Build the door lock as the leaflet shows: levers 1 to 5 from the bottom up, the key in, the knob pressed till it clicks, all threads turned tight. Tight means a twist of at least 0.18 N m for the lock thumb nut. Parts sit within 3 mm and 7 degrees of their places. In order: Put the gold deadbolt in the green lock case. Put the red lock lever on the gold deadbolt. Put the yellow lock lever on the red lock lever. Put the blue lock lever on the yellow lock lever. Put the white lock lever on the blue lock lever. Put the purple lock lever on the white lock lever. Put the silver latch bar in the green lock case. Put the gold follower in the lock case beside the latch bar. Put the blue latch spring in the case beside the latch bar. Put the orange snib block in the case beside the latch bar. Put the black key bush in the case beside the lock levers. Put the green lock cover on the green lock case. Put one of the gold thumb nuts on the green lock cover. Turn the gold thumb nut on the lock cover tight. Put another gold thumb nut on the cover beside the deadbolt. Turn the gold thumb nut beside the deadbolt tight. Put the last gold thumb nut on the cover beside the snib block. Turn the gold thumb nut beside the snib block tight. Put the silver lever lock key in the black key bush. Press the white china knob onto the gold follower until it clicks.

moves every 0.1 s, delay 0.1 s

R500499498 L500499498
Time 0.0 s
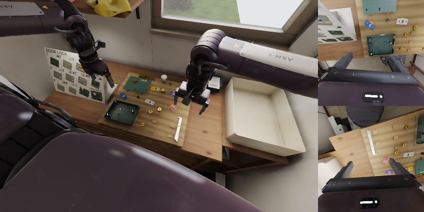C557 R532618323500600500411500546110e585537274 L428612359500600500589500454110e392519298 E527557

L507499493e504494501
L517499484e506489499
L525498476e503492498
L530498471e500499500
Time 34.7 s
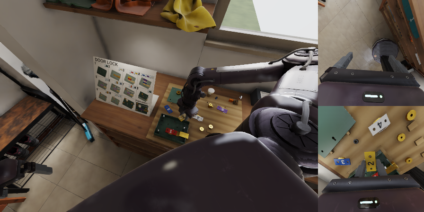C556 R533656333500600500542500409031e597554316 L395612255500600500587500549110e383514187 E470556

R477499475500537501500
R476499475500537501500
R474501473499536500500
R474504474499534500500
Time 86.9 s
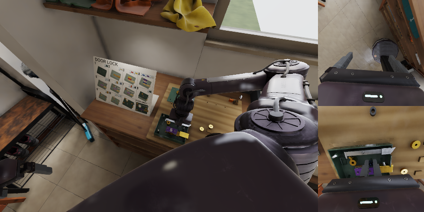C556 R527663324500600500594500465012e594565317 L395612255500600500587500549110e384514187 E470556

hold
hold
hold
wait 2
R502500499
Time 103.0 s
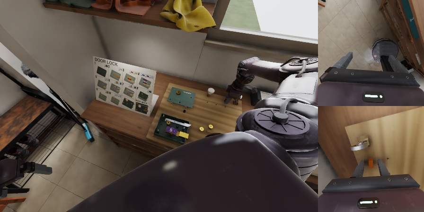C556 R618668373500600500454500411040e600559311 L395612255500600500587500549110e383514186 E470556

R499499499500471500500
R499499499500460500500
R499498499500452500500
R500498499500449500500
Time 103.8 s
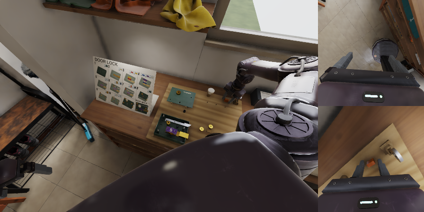C556 R618668373500600500570500428040e600558312 L395612255500600500587500549110e383514186 E470556

R500499498500476500500
R500499499500488500500
hold
hold
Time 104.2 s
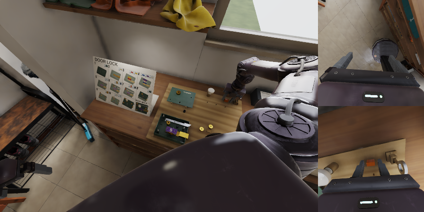C556 R618668373500600500589500454040e600558312 L395612255500600500587500549110e383514186 E470556

R500499498500500500500
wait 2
R499498499
R499498499500501500472
hold
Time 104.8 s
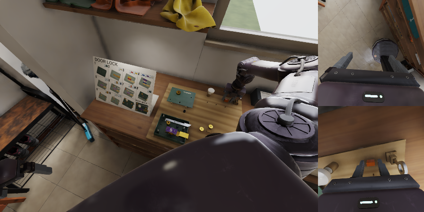C556 R618668373500600500588500453040e600558312 L395612255500600500587500549110e383514186 E470556

hold
hold
hold
hold
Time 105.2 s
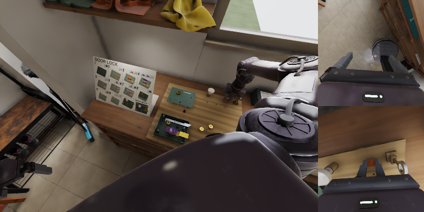C556 R618668373500600500588500453023e600558312 L395612255500600500587500549110e383514186 E470556

R499497498
R495488497500502500500
R490479495501506500500
R475476490501510500500
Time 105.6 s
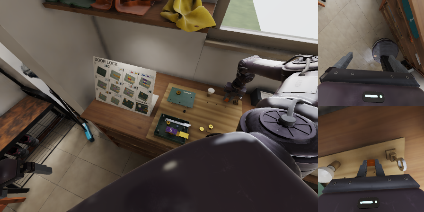C556 R616663372500600500586500449023e603556308 L395612254500600500587500549110e383514186 E470556

R461477484500513500500
R452483481499515500500
R449490480499516500500
R448495480500518500500
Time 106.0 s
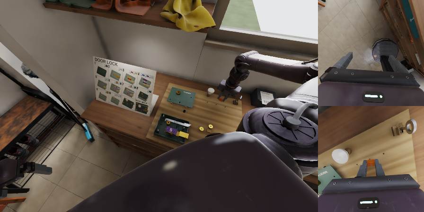C556 R596656366501600500573499431023e608552302 L395612255500600500587500549110e383514187 E470556

R448498480500519501500
R449500480500520501500
R449499480500521500500
R448499479500521500500
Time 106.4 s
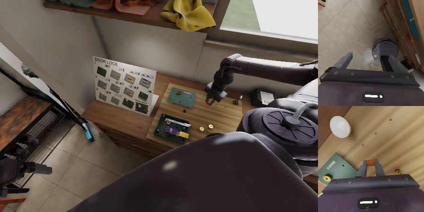C556 R573656358500600500549500413023e608552302 L395612255500600500587500549110e383514187 E470556

R448500479500521501500
R449500480500521501500
R449499480500521500500e483503523
R449499480499521500500e478502527
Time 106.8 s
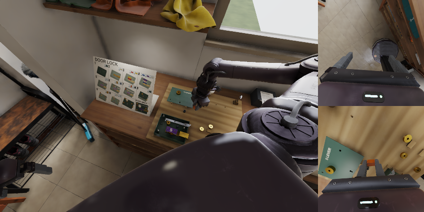C556 R550657349500600500519500402023e603554309 L395612255500600500587500549110e383514187 E470556

R449499481500521500500
R449499480500520500500
R449499479500519501500
R449499479500518501500
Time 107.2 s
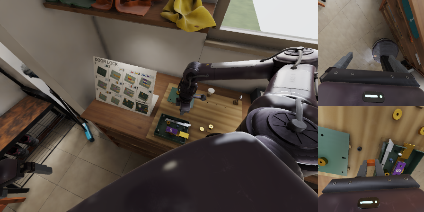C556 R527656341500600500489500401023e591557321 L395612255500600500587500549110e384514186 E470556

R450500480500516500500e460508526
R451503481500514500500e457508524
R456507483500513500500e458510519
R473514489500508501500e472511510
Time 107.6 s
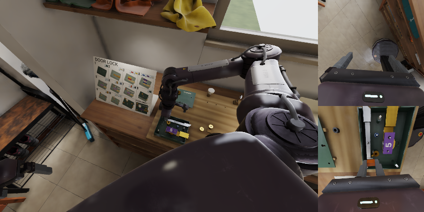C556 R506658334501600500467500406023e574561331 L395612255500600500587500549110e384514186 E470556

R492518496
R502512499
R503504500500500500500
hold
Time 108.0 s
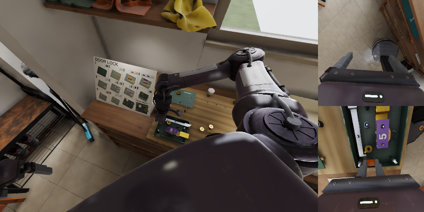C556 R504663333500600500465500406023e571563332 L395612254500600500587500549110e384514186 E470556

hold
hold
hold
hold
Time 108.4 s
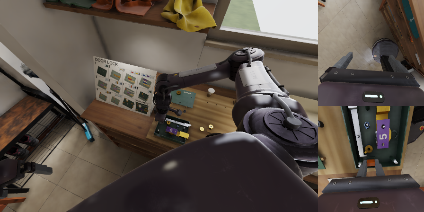C556 R504663333500600500465500406023e571563332 L395612255500600500587500549110e384514186 E470556

hold
R502499500
hold
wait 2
R500501499504500504500
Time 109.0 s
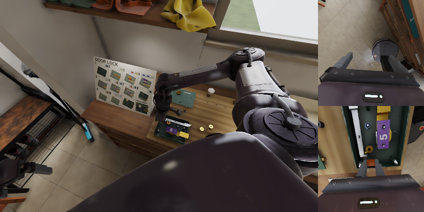C556 R504663333500600500465500406023e571563332 L395612255500600500587500549110e384514186 E470556

R500503500509500508500
R501503499510500509500
R502502499508500508500
R501503499
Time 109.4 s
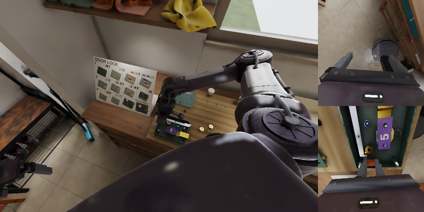C556 R504664333490599512464508407023e579564328 L395612254500600500587500549110e384514186 E470556

R500504499
R501502498501500500500
R502501496500500500500
R502501496496500497500
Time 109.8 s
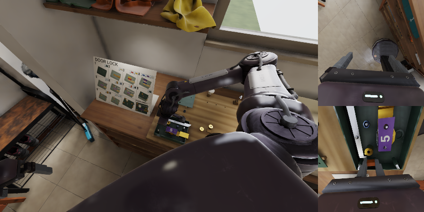C556 R504666333488598514464509407023e580564327 L395612255500600500587500549110e384514186 E470556

R502501498492500493500
R501502499491500491500
R500502499492500492500
R500502500495500495500
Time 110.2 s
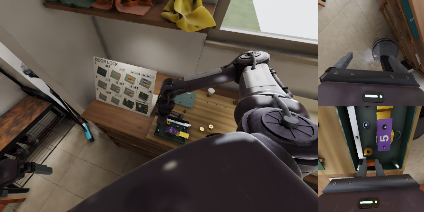C556 R504666332498600503465502407023e572565331 L395612254500600500587500549110e384514186 E470556

R500502500498500499500
hold
hold
hold
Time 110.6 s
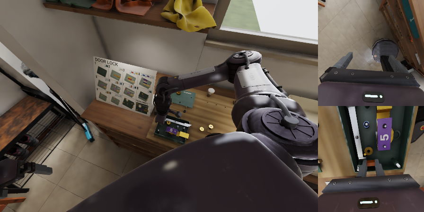C556 R504667333500600500465500406023e570566331 L395612254500600500587500549110e384514186 E470556

hold
R500500500500500500510
R500500500500500500505
hold
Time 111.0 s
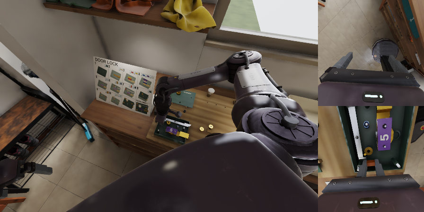C556 R504667333500600500465500406023e570566332 L395612255500600500587500549110e384514187 E470556

hold
R501495501
R501487499
R502477499500499500500e503489501
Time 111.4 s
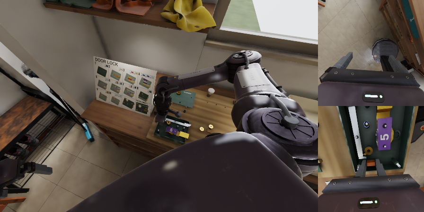C556 R504666333500600500465500406028e571565331 L395612255500600500587500549110e384514186 E470556

R503466500500498500500e506482501
R514468506500491500500
R531482516500478500500
R542495522500469500500
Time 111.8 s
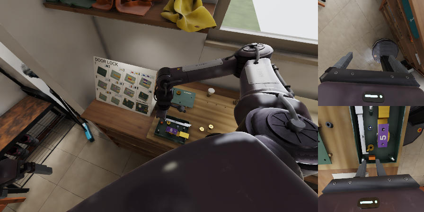C556 R508653335500600500475500403028e579558329 L395612255500600500587500549110e384514187 E470556

R544499523500465500500
R542501522500463500500
R540502521500463500500
R538507520500464499500
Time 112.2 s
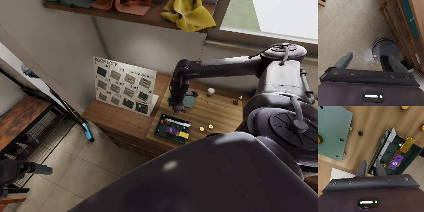C556 R527653345500600500528500404028e592555320 L395612255500600500587500549110e383514186 E470556

R537514520501465500500
R530519516501471500500
R518520509500481500500
R507515502500490500500
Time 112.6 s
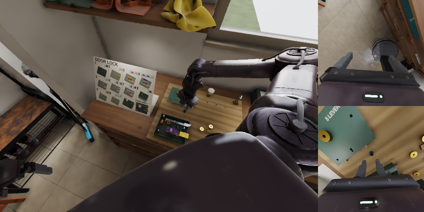C556 R541660353500600500568500427028e595556317 L395612255500600500587500549110e383514187 E470556

R501506500501496500500
hold
hold
hold
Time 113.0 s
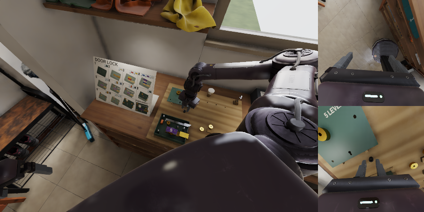C556 R542663353500600500573500431028e595556317 L395612255500600500587500549110e384514186 E470556

hold
R500506499
R500512499
R501512499
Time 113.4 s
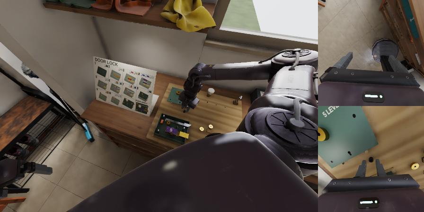C556 R542666353500600500573500431028e594557318 L395612255500600500587500549110e383514187 E470556

R500508499e494501505
R500506499e494500505
R500503500
hold
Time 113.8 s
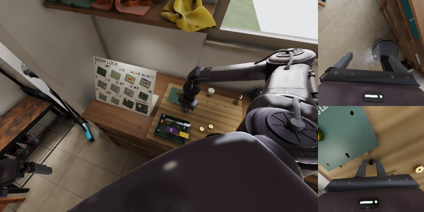C556 R542669353500600500573500431028e593557319 L395612255500600500587500549110e384514186 E470556

hold
R500500499500500500479
hold
hold
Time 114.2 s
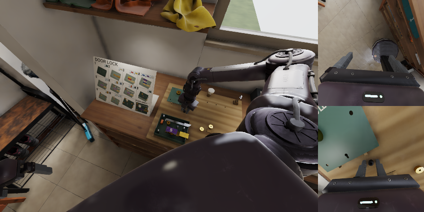C556 R542669353500600500573500431025e593557319 L395612255500600500587500549110e384514186 E470556

hold
hold
hold
R500497499
R499490497500498500500
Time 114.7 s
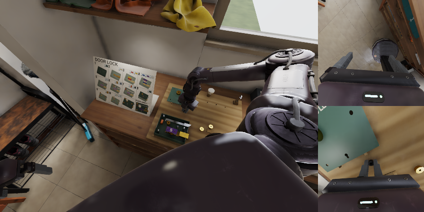C556 R542669353500600500573500431015e593557319 L395612255500600500587500549110e384514186 E470556

R497482493500497500500
R490476483500495500500
R483474472500493500500
R479481464500491499500
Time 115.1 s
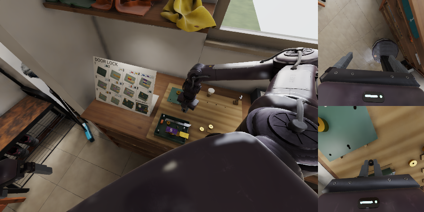C556 R537659346500600500578500437015e596555317 L395612255500600500587500549110e383514186 E470556

R476489461500490499500
R474495459500489500500
R474498458499489500500
R475499457499489500500e479502516
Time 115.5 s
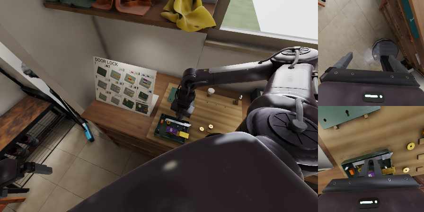C556 R526656329501600500587500451015e592556320 L395612255500600500587500549110e384514187 E470556

R475500458500490501500
R476504461500491501500
R479509464499493500500
R487514478500496500500
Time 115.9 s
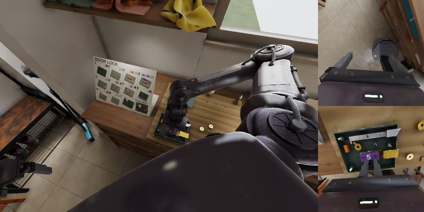C556 R515658312500600500593500463015e581559328 L395612255500600500587500549110e384514187 E470556

R496516492
R501510499
hold
hold
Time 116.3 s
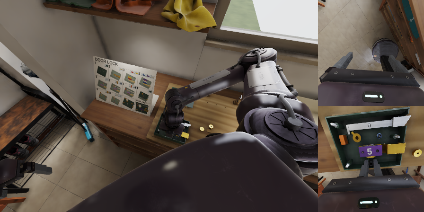C556 R514663310500600500593500464015e578562329 L395612255500600500587500549110e384514186 E470556

hold
R500503500502500508500
R500506500505500515500
R502506500506500516500
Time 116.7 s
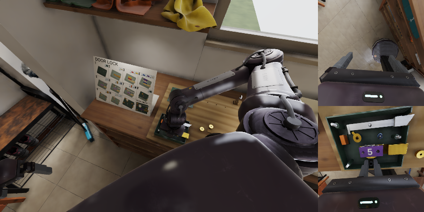C556 R514664310489599504593511464015e587562323 L395612255500600500587500549110e384514186 E470556

R503505500505500515500
R502505501504500509500
R501505500
R499504499
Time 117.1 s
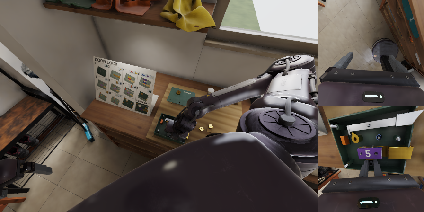C556 R514666311476597510590526466015e596561316 L395612255500600500587500549110e383514187 E470556

R499504497
R501501497
R504500498499500500500
R504501498497500494500
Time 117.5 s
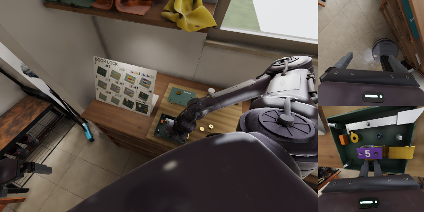C556 R514667310476597509590525465015e596561316 L395612255500600500587500549110e384514186 E470556

R502501498495500487500
R501502498494500484500
R501501499495500484500e455504528
R500501499497500490500
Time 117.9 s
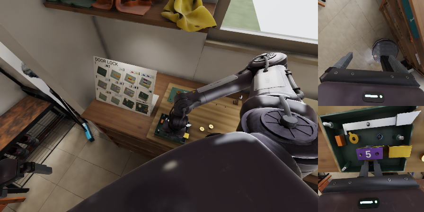C556 R515668310497600501593503464015e581564327 L395612255500600500587500549110e384514186 E470556

hold
R500501499
hold
hold
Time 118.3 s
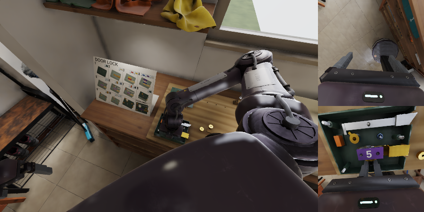C556 R514668310500600500593500464015e577564329 L395612255500600500587500549110e384514187 E470556

hold
R501500499
R501499499500500500510
R501499499500500500509
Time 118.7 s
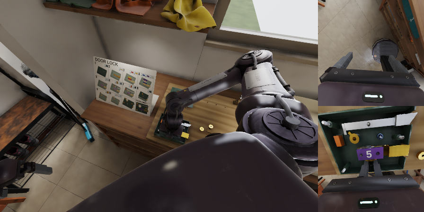C556 R514668310500600500593500464015e577564329 L395612255500600500587500549110e384514187 E470556

hold
hold
R500499500
R500495500
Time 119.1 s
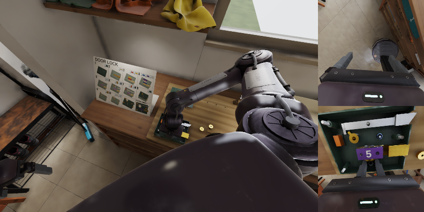C556 R514668310500600500593500464024e577564329 L395612255500600500587500549110e384514187 E470556

R500491500
R500493500
R501497499
hold
